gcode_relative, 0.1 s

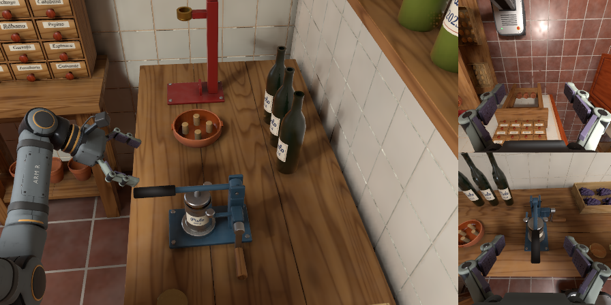R 498 -416 285, 3 -81 -58, -100 1 -6, 106. L 402 338 565, 0 0 -100, 0 100 0, 106. Camera -184 -536 995, 70 -10 -71, -11 -99 2

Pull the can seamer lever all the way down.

M2
